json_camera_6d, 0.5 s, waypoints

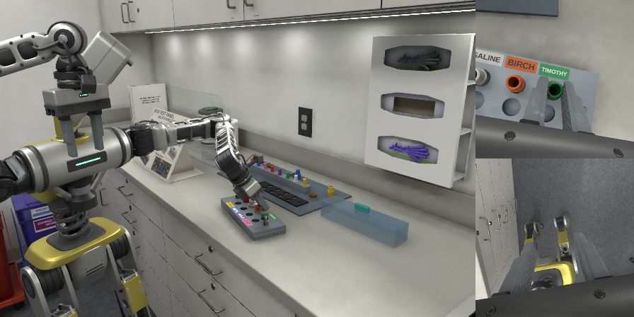R -306 -23 770, 4 95 31, -63 26 -73, 47. L 85 151 1242, 55 70 45, 38 27 -88, 17. Base. Camera 610, -4 -95 -31
{"right": {"position": [-0.306, -0.023, 0.770], "rotation": [0.774, 0.167, -0.610, -0.631, 0.261, -0.730], "gripper": 0.047}, "left": {"position": [0.085, 0.151, 1.242], "rotation": [0.742, -0.661, 0.115, 0.381, 0.274, -0.883], "gripper": 0.017}, "base": [0.000, 0.000, 0.000]}

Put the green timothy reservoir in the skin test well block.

{"right": {"position": [-0.306, -0.023, 0.770], "rotation": [0.774, 0.167, -0.610, -0.632, 0.261, -0.730], "gripper": 0.047}, "left": {"position": [0.086, 0.173, 1.249], "rotation": [0.742, -0.661, 0.114, 0.380, 0.273, -0.884], "gripper": 0.000}, "base": [0.000, 0.000, 0.000]}
